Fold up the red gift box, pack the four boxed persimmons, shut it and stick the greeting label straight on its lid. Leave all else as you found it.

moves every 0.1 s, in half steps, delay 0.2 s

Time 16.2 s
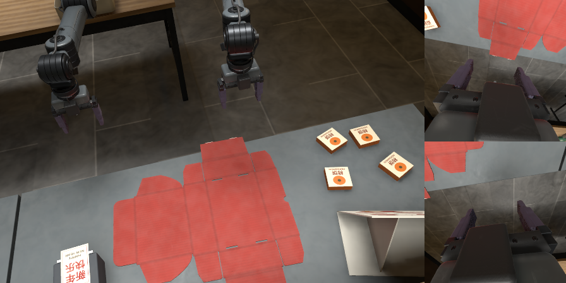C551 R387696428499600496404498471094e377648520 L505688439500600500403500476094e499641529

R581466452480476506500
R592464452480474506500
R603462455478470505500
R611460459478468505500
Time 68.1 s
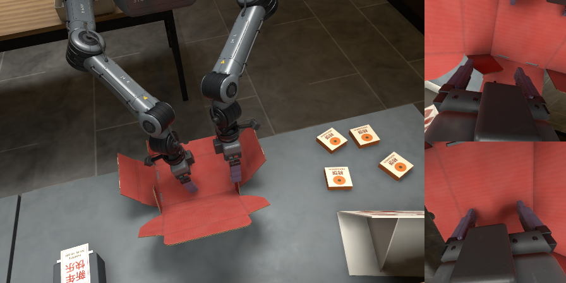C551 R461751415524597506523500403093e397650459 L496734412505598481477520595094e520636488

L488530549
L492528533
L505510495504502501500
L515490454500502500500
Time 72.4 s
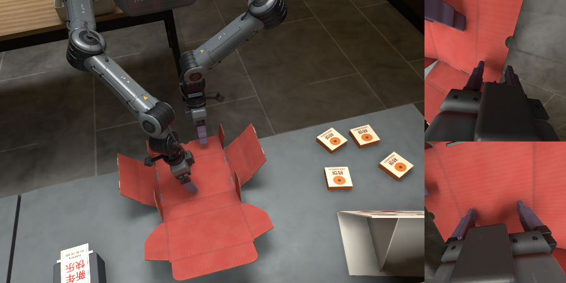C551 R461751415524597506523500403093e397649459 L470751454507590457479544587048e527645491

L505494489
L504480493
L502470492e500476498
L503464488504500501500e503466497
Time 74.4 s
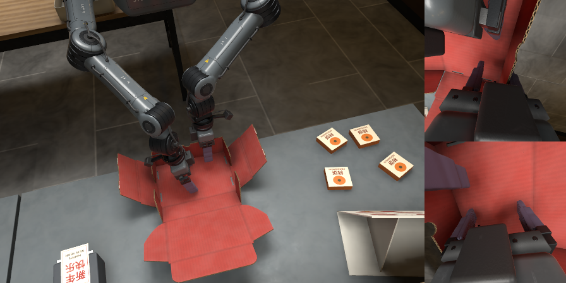C551 R462751415524597505523500403093e397650459 L475746435499599489477510597049e522641489

L500532500
L501520502
hold
hold
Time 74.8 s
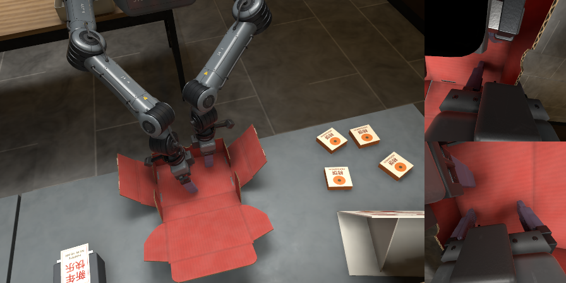C551 R462751415524597505523500403093e397650459 L475752435497600499477501597048e516647488

R498486508
R494452507
R486420497497500503500 L501512502
R475406492494500509500
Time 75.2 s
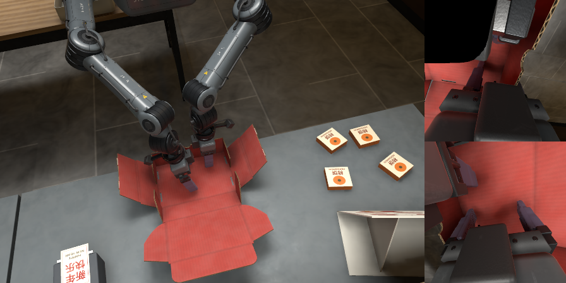C551 R461749416524597506523500403094e396649459 L475752435497600498477501597049e516647487

R473406493493500511500
R468412488493500511500e478432497
R462430468493500511500e490446500
R455452446493500511500e507464504 Le491502496
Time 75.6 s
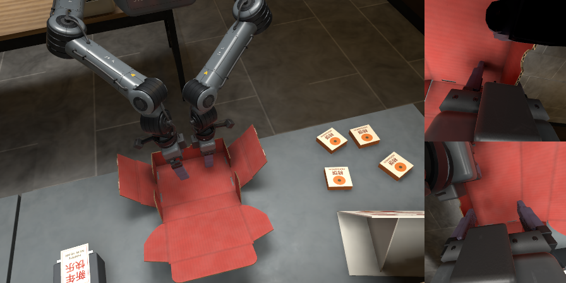C551 R456729414518598501523497403094e389636456 L475752435497600498477502597049e516647488

R453476429493500511500
R452494419493500511500
R453508415494500509500
R457516422494500509500
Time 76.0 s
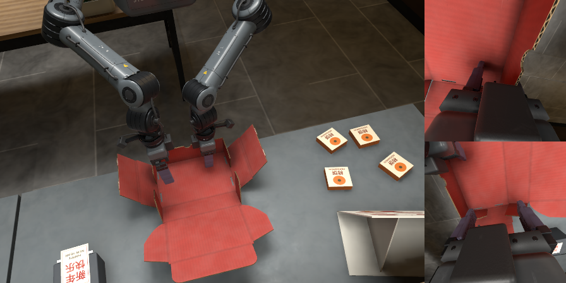C551 R446720401510599496523493403094e390627457 L475752434497600498477502597049e516646487

R473534450494500509500
R491548479494500507500
R497536495495502505500
hold
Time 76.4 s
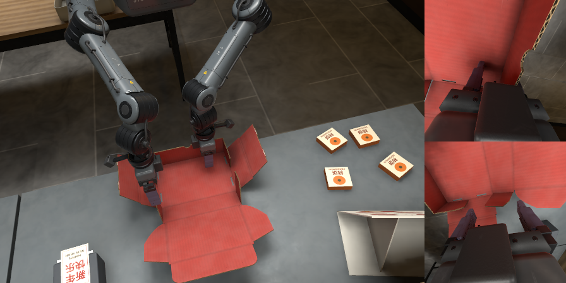C551 R439725388504600492524491403094e403635459 L475752434497600498476502597048e515646487

hold
R500502500
R500506502
R497530503
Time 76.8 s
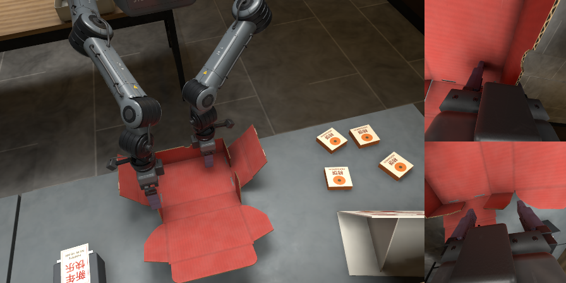C551 R439728387502599490523490403094e404639460 L475752434497600498476502597049e515646487

R495552505
R494544517
R493516527502498500480
R488496549508500502500
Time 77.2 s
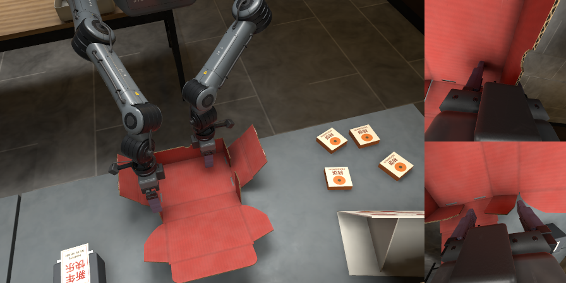C551 R438735388502599490523490403094e404643460 L475752434497600497476502597049e515646487

R489488565512500503500
R488494561514500503500
R490506549516500504500
R496512536516500504500
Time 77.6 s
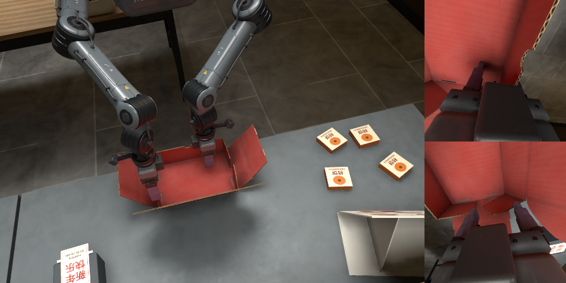C551 R436734398501600494523494403075e393637457 L475752434497600498477502597048e516646487

R497514530516500504500
R495518528512500503500
R494522525
R492522523500498500500e476498496
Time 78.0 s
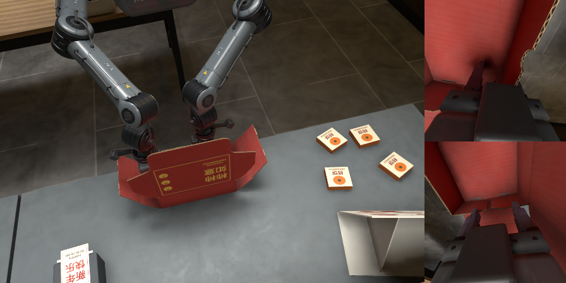C551 R435734404499600503523503403074e393637457 L475752434497600498477502597048e516646487

R495520521494498499500
R495516521
R495518519504500501500
hold
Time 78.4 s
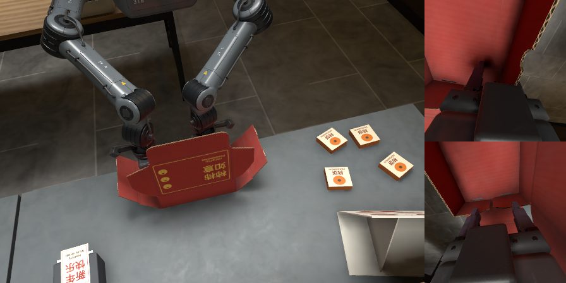C551 R434735406500600498523498403073e387635456 L475752434497600498477502597048e516646487

hold
L499490512
L498466516
L497430514
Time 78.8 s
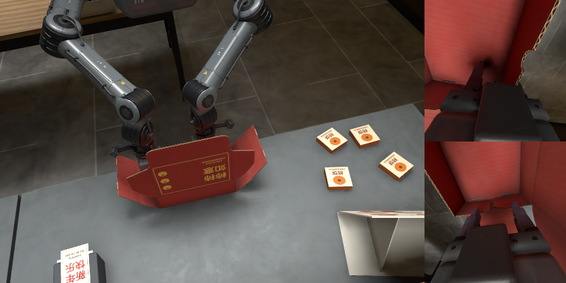C551 R434735406500600499523499403072e386635456 L475752434497600498477502597049e516646487

L499406512504498501528
L506406508502490500500
L511420505502482500500e521448507
L516430504502474499500e517456508
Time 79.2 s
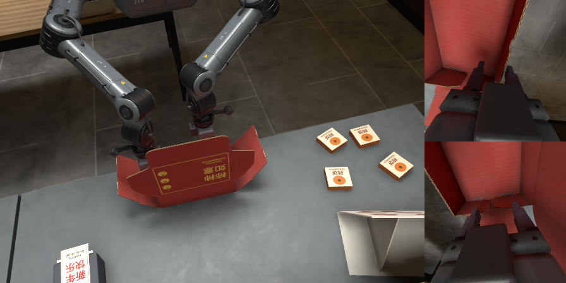C551 R434735407500600499523499403073e386634456 L475735436497600499475500597048e521638488

L518436502502468499500e511460507
L526448502502466499500e514460510
L539456499500466500500e521462513
L553472500502464500500e529470517
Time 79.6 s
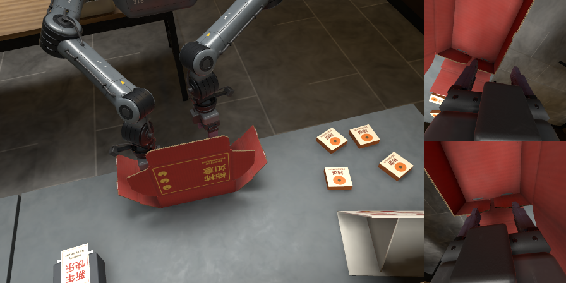C551 R434735407500600499523499403073e386634456 L478719436497600499455500589076e525628490

L562484498502464499500e529476517
L564492497502466499500e527488515
L564494497500466498500
L564494499500466500500
